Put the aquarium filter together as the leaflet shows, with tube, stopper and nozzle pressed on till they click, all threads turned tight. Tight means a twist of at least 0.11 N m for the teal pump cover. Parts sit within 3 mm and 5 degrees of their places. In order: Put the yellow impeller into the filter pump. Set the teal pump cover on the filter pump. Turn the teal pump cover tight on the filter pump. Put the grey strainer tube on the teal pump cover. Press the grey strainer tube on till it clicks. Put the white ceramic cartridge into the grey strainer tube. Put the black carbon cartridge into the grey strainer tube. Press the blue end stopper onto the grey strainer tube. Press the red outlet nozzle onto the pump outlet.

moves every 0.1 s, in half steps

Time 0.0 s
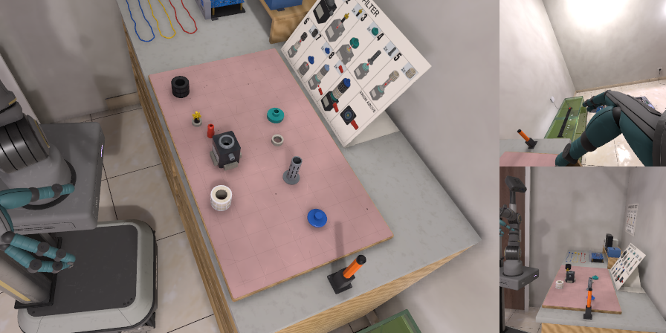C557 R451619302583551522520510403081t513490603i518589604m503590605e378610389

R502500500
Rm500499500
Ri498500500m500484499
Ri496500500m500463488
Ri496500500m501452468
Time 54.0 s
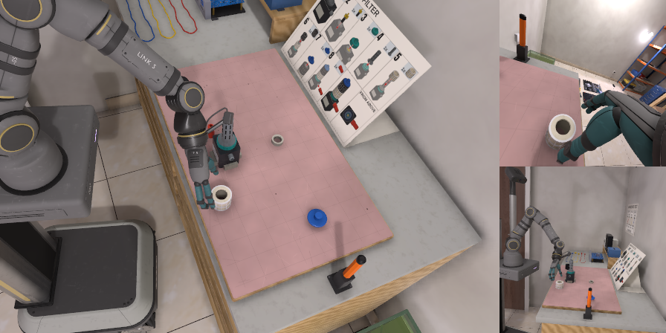C557 R497691358532595498492500400076t513495605i518584606m503584605e421597389

R526528500t500508500i500492500m500491500
R530540499t500511500i500489500m500489500
R524540498t500501500i500501500m501500500
R514534497t500504500i500498500m500499500
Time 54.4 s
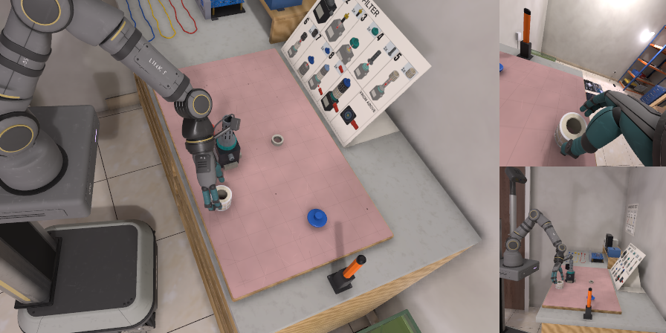C557 R501697358532595497491500400059t513504605i517576606m503575605e427602392

R510524499t500501500i500497500m500497500
R506514499t500502499i500498499m500495500
Rt500501499i500498499
Rt500502500i500498500
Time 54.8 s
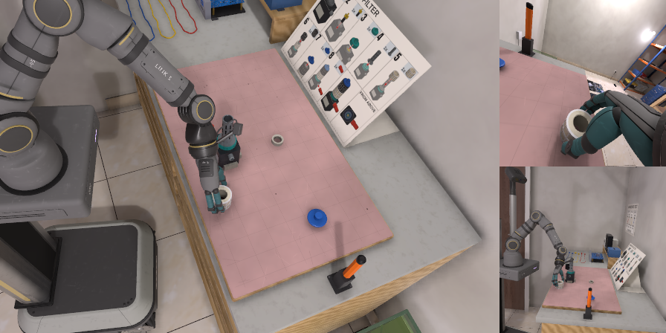C557 R502700359532595497492500400057t513504605i517575605m504573605e429604393

R500500498t500503500m500498500
Rt500502500m500499500
Rt500504500i500498500m500499500
Ri500496500m500495500
Rt500504500
Rt500504500i500496500m500495500
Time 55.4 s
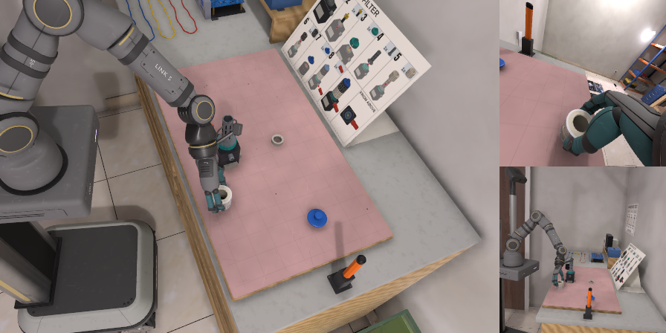C557 R502700358532595498492500400047t513509605i517569606m504568605e429604393

Rt500504500i500496500m500495500
Rt500504500i500495500m500499500
Rt500499500i500495500
Rt500502500i500499500m500498500
Rt500507499i500497499m500497499
Rt500512499i500495499m500496499
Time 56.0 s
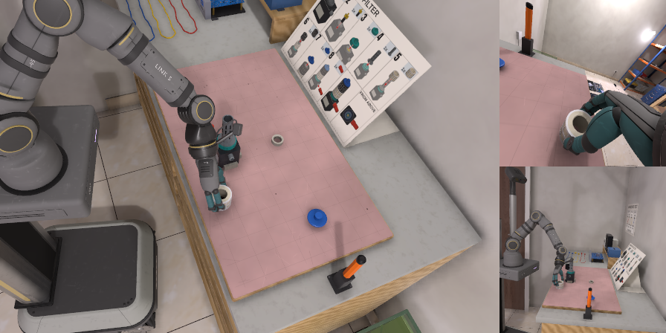C557 R502700358532595498492500400044t513510605i517566606m504566606e429604393

R500494500t500512499i500494499m500496499
R500468500500498500500t500512498i500493499m500495499
R500434504500494500500
R501396514500488500500
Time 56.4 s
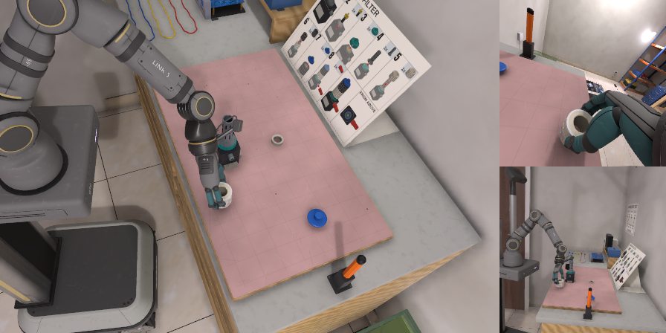C557 R502696359532595498493500400042t513512604i518565605m503566605e427601392

R503372530500482500500t501511499
R504364548500480500500
R504366566498480500500
R506376584498480500500
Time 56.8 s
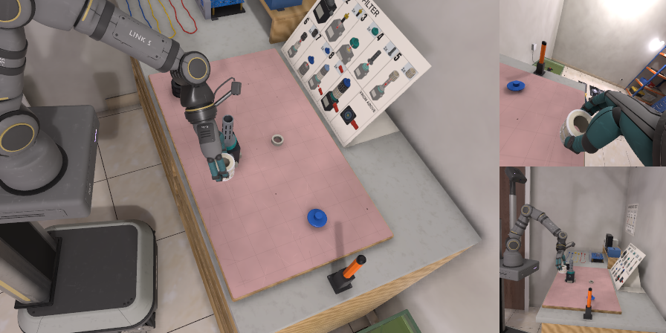C557 R502673366533594502504500400042t513512604i518565605m503566605e415593383

R507388598500480500500
R508414606500480500500
R508444606500482500500
R506486584500486500500
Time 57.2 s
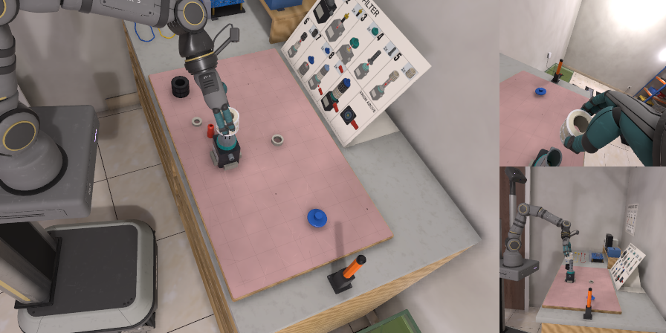C557 R503656384532594505516500401042t513512604i518565605m503566605e410591382

R505516554500490500500
R502524526
R503514508
hold
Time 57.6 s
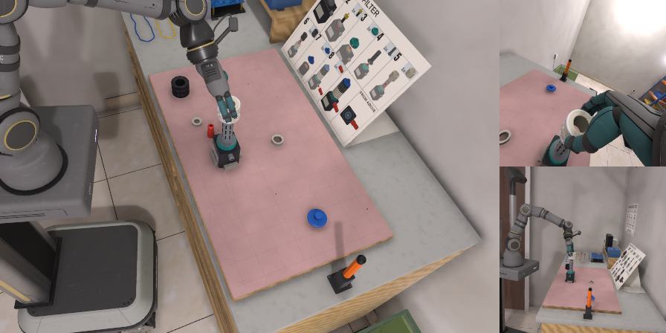C557 R504659392532594506520499402042t513512604i518565605m503566605e412592385

hold
hold
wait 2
R500508498502498502500
R500518498
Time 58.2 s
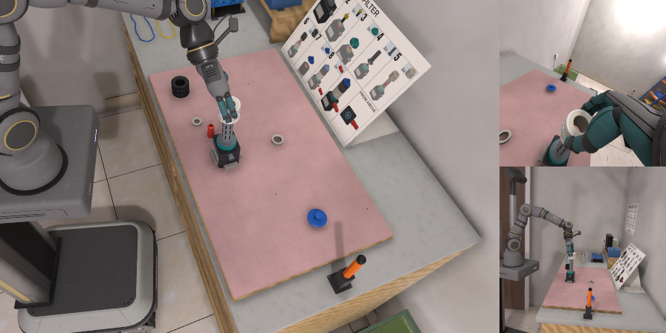C557 R504659392532594507521500402042t513512604i518565605m503566605e412592385

R500530498
R500540498
R500552498
R500564498
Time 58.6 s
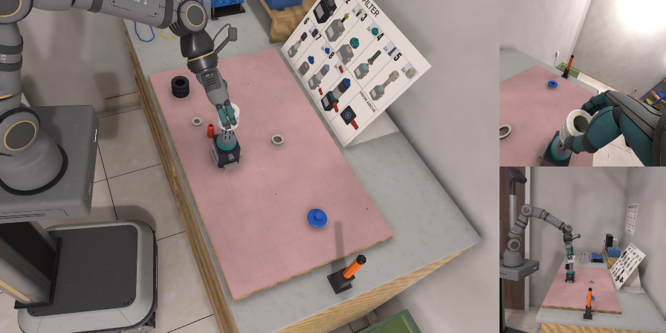C557 R504666392531595507521500402042t513512604i518565605m503566605e413593387

R500568498
R500568498
R500554498
R500542498
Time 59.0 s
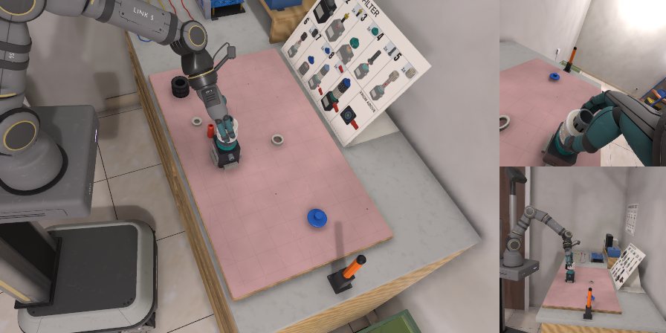C557 R504678392531595507521500402042t513512605i518565605m503566605e416596391

R500522498
R500510498
hold
hold
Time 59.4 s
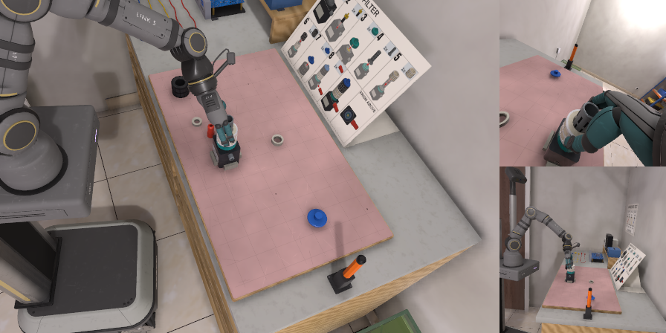C557 R504681392531595507521500402042t513511605i518565605m503566605e417597392

hold
R500500500t500506500i500497500m500497500
Rt499500500i500499500m500499500
R502502500t500499500i500501500m500501500
R502500498t500499500i500502500m500502500
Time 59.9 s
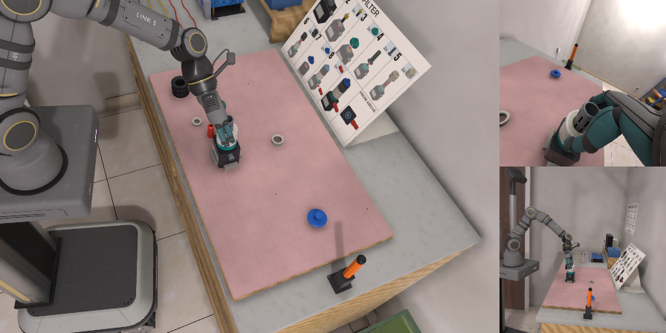C557 R504681392531595507521500402044t513510605i518566605m503567606e417597392

Rt500498500i500503500m500503500
R500494498t500497500i500503500m500503500
R500470498t500492500i500508500m500508500
R500440498t500488500i500513500m500513500
